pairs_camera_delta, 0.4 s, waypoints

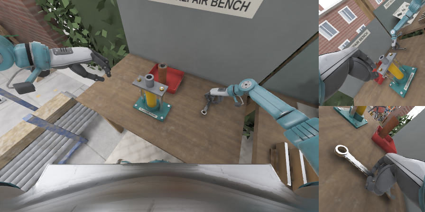R 337 -32 705, -3 52 85, -81 -52 29, 6, tips 18 31 107, 18 60 109, 7 44 66. L -198 -108 379, 31 31 90, -77 64 4, 13, tips 15 -33 125, 21 -61 126, 4 -61 125. Base. Head 0 58. Camera 593, 0 -53 -85

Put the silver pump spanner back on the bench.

R: position x=+4 y=+1 z=+9 rotation rx=+0.1 ry=+1.1 rz=+0.6 grip=-6 thumb thumb_x=+0 thumb_y=+3 thumb_z=-3 index index_x=+1 index_y=-5 index_z=-3 middle middle_x=+0 middle_y=+0 middle_z=+0 | L: position x=+0 y=+0 z=+0 grip=-1 thumb thumb_x=+0 thumb_y=-1 thumb_z=+0 index index_x=+0 index_y=+0 index_z=+0 middle middle_x=+0 middle_y=-1 middle_z=+1 | base forward=+0 left=+1 turn_left=+0.0
